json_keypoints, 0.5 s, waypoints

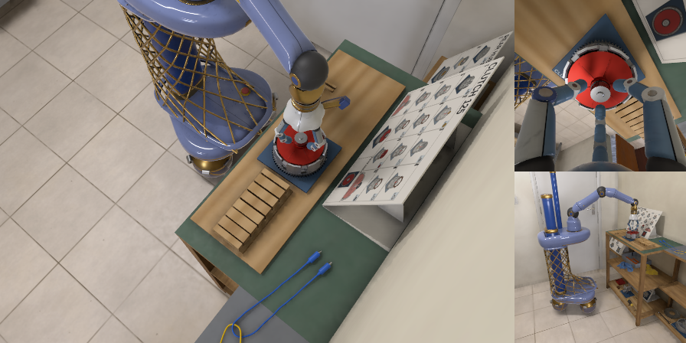R 601 -226 927, -1 -1 -100, 35 -94 1, 45, tips 0 -31 147, 26 15 146, -27 16 147. Base. Camera 870 -659 1838, -29 29 -91, 78 63 -5
{"arm": {"points": [602.0, -224.6, 1047.0, 590.0, -195.1, 926.8, 612.7, -256.4, 927.2], "thumb": [0.0, -30.7, 146.7], "index": [26.3, 15.2, 146.4], "middle": [-26.8, 15.5, 146.6]}, "base": [0.0, 0.0, 0.000]}

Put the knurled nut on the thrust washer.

{"arm": {"points": [602.1, -224.2, 1047.1, 568.4, -221.2, 927.4, 633.3, -229.7, 926.8], "thumb": [0.0, -30.7, 146.8], "index": [26.1, 14.5, 146.0], "middle": [-26.6, 15.2, 145.9]}, "base": [-0.1, 0.1, 0.000]}
